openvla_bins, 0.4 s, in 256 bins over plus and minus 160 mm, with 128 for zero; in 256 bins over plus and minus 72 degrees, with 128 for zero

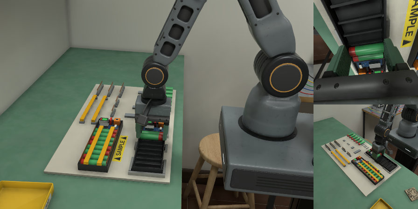R -13 80 977, -5 89 46, -100 -8 5, 64. Base. Camera 559, 5 -89 -45

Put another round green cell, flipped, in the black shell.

128 132 130 128 128 128 146 128 128 128
